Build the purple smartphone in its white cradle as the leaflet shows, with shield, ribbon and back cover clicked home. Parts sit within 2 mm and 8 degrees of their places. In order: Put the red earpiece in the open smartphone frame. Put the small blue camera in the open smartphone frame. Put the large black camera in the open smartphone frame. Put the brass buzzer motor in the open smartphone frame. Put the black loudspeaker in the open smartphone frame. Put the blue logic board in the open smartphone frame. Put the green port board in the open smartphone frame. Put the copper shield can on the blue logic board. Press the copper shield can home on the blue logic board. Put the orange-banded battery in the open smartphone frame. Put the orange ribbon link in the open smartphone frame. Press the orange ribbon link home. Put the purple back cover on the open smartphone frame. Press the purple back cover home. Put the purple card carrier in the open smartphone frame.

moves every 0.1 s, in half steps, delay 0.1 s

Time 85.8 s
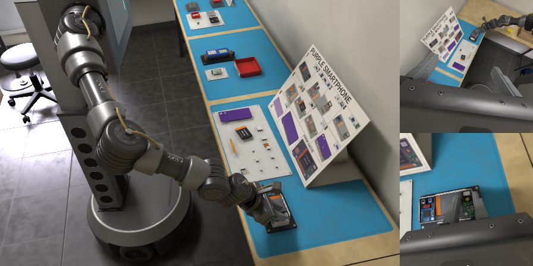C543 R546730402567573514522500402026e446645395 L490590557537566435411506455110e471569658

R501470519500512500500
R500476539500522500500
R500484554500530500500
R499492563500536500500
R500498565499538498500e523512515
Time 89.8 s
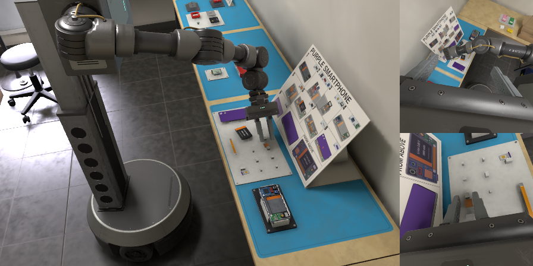C543 R545733479515572432402500478026e496648499 L490590557537566435411506455110e471569658

R500520500
R501520502
R501516502
R500510500
R499506498
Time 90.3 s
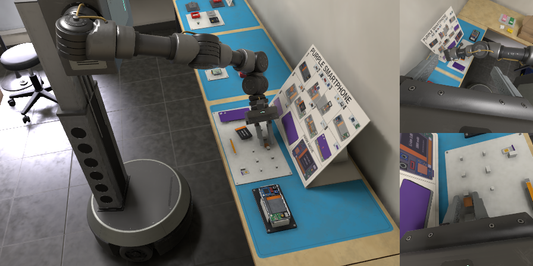C543 R545737479515572432402500478026e493652502 L490590557537566435411506455110e471569658

R499504498502500499503
hold
hold
hold
R499504498500500500487
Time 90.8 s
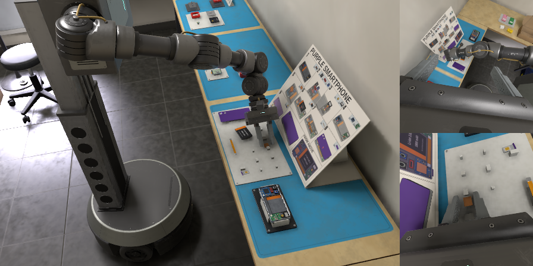C543 R545737479515572432402500478029e493652502 L490590557537566435411506455110e471569658

hold
hold
hold
hold
hold
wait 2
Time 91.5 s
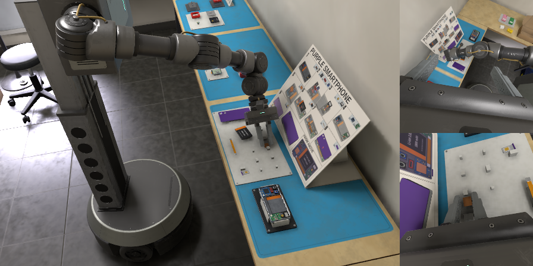C543 R545737479516572432402500478017e493652502 L490590557537566435411506455110e471569658

hold
hold
R499492498e507496486
R500478496
R502458482e527450459
R496448463e535430441
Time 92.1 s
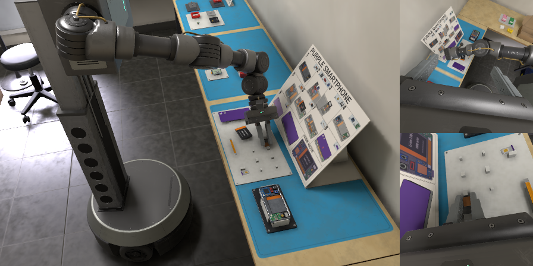C543 R545735478515572432402500478017e496648497 L490590557537566435411506455110e471569658

R488456432e533436416
R484472405500502500500e524452398
R485484390e515462395
R486492387
R486492389500502500500
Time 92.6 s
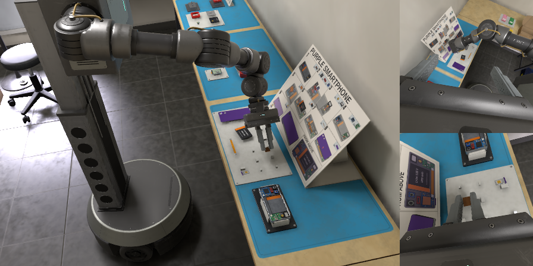C543 R542726458515572432402501478017e501635473 L490590557537566435411506455110e471569658

R486492394500504500500
R485492392
R484494394
R487502408
R492512430
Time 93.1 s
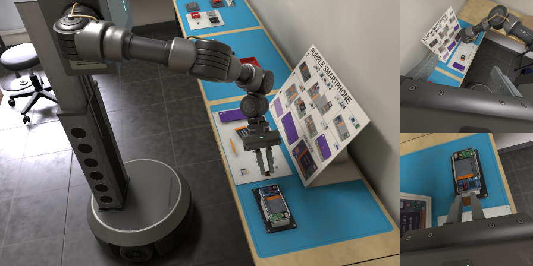C543 R539725430514572432402500480017e498631450 L490590557537566435411506455110e471569658

R495520461
R499520486
R500512500
hold
R498500501500502500500
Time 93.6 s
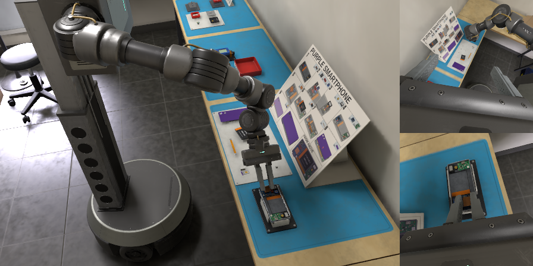C543 R538729423514572432402500480017e497633448 L490590557537566435411506455110e471569658

hold
hold
R499504498
R497506499
R497506499
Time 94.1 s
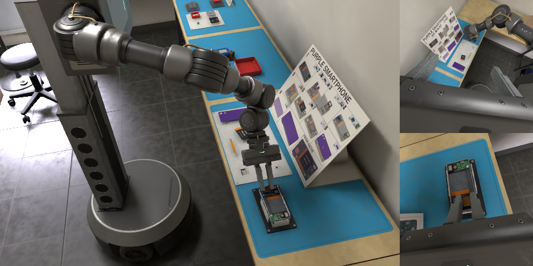C543 R538729423513572432402500481017e496634448 L490590557537566435411506455110e471569658

R498504501
hold
R500500500
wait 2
R500500500500500500504
hold
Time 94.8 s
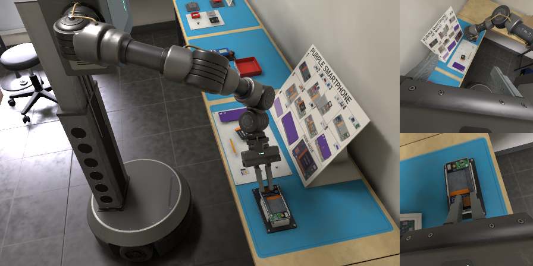C543 R537730423513572432402500481017e496634448 L490590557537566435411506455110e471569658

hold
hold
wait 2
R500496500
R500494500500500500479
R500494500500502500500
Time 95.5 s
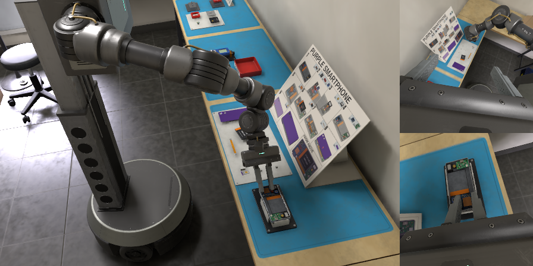C543 R538729423513572432402500481021e496634448 L490590557537566435411506455110e471569658

R499498498
hold
R499502498
R500506500
R500508500
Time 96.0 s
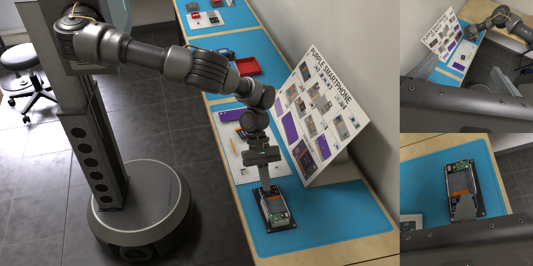C543 R537730423513572432402500482000e496634448 L490590557537566435411506455110e471569658

R500508500
R500510500
R500514500
R500516500501500502500
R500516500
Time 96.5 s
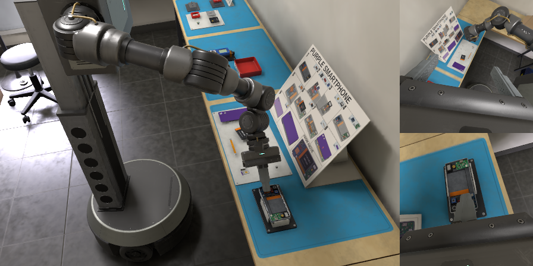C543 R537730423513571431402500482000e497636449 L490590557537566435411506455110e471569658

hold
hold
R500502500
R499488503503498501500
R500474515503490501500
R497462529502480499540
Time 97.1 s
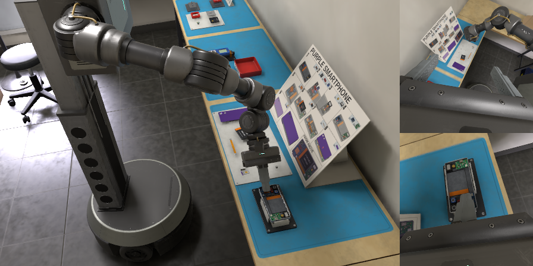C543 R537729423513572431402499481000e497633448 L491590557537566435411506455110e471569658

R492470544500470500540
R491482553500462500540
R492496557500460500540
R494502556500460500540
R495504558501460502532
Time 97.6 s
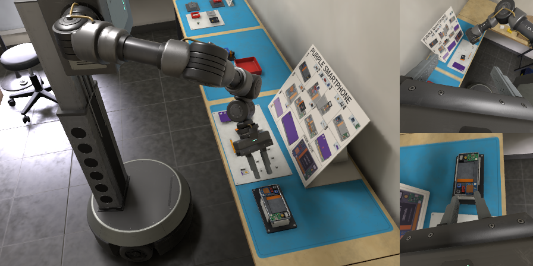C543 R536724436532572438412500453046e496627445 L490590557537566435411506455110e471569658

R493502559501458502500
R491502559500458500500e496504489
R490502558500460500500e493512481
R492504557502460499500e488516475
R493502559503460501500e486514471
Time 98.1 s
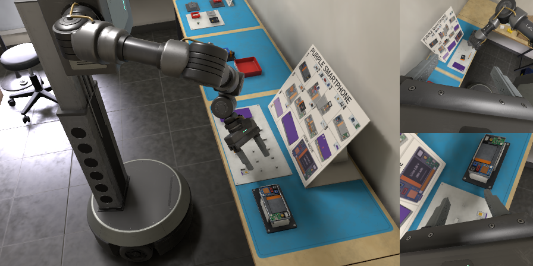C543 R534725450552572454434499425071e495628442 L490590557537566435411506455110e471569658

R490504558501460502500e484520465
R490502558500460500500e479526459
R490502558500458500500e472528451
R492502557502460499500e469524450
R492502557502460499500e475508458
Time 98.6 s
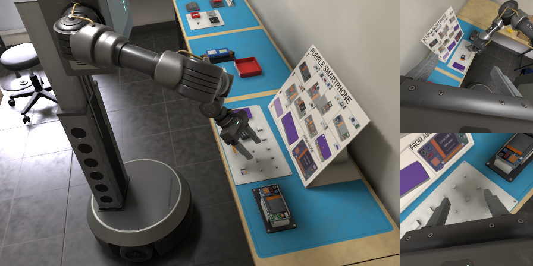C543 R532725465564573475464499407071e490633432 L490590557537566435411506455110e471569658

R491502559502458499500e478500459
R489500560500458500500e474508461
R489502560501458502500e470518456
R490502562503458501500e469522461
R491502559502458499500e475520469
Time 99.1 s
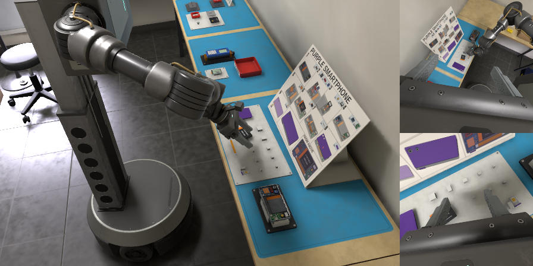C543 R530726480568573499499499400071e484637423 L490590557537566435411506455110e471569658

R489504560502458499500e478524477
R491504559502460499500e484522487
R493510552503464501500e492516497
R493514542503472501500
R493518526500482500500
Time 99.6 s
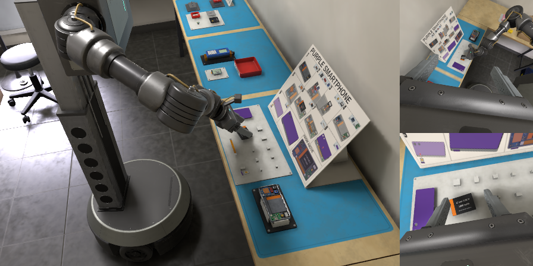C543 R528727494565573521532500405071e481641421 L490590557537566435411506455110e471569658

R496518512500490500500
R500512504
hold
hold
R500500500
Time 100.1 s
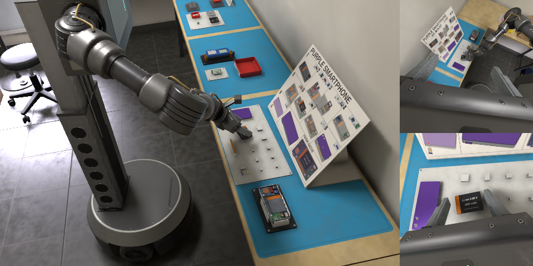C543 R527730497563573526538500407071e481643422 L490590557537566435411506455110e471569658

hold
R500504500
R502512499500502500500
R502518499
R502516499
R500512500
R500508500
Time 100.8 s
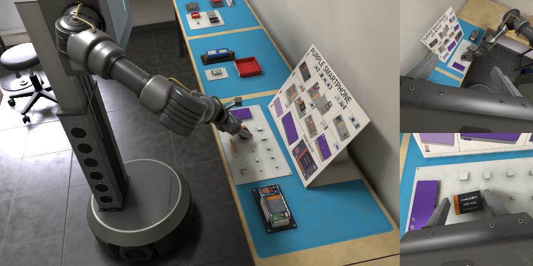C543 R527734496563573525537500407071e481645423 L490590557537566435411506455110e471569658

R499506498
hold
hold
hold
R500498500500500500487
hold
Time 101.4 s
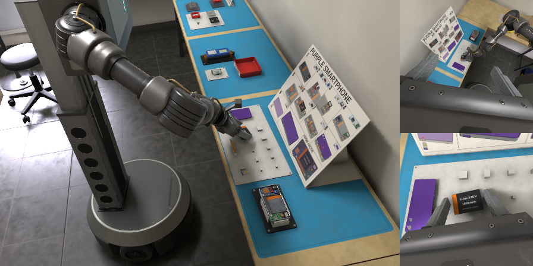C543 R527735496563573525537500407071e480646423 L490590557537566435411506455110e471569658

hold
hold
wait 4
R500488500
R500474496
R505462474500502500500
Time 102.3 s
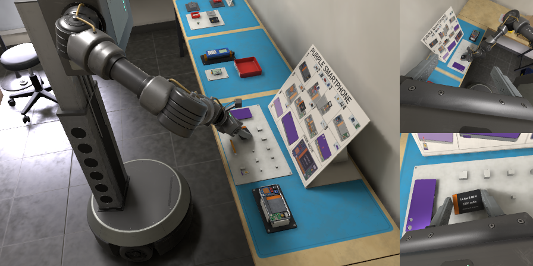C543 R527733496563573525537500407061e480644422 L490590557537566435411506455110e471569658

R510462449500504500500
R517472418500506500500
R522484399500506500500e444482434
R524494387500508500500
R523496383500508500500
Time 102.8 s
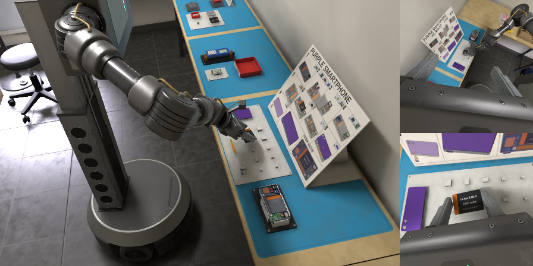C543 R531726479564573522533500406061e470638408 L490590557537566435411506455110e471569658

R524496385500508500500
R524494387500508500500
R526494386500508500500
R525494385500508500500e463482472
R524496385500508500500e470482478
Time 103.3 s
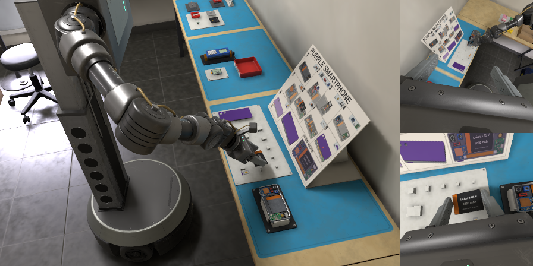C543 R537725449566573518526500403061e458634398 L490590557537566435411506455110e471569658

R524496385500508500500
R524496385499508498500
R525496389499508498500
R520504404500508500500
R516514425
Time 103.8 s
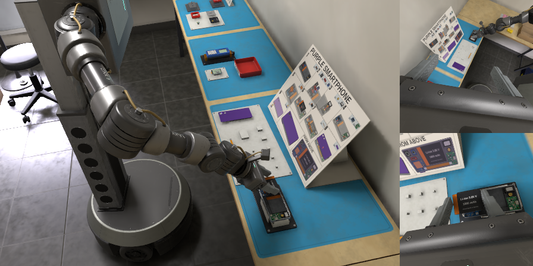C543 R543724421567573514520500402061e452632394 L490590557537566435411506455110e471569658

R509520458498504501500
R505520485
R499512498
hold
hold
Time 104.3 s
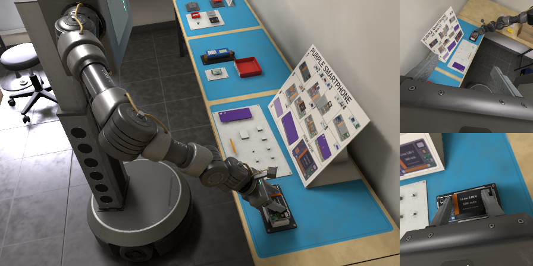C543 R545729413567573512517500402061e453635395 L490590557537566435411506455110e471569658

hold
hold
R503506501
R503510503502498499500
R503510503
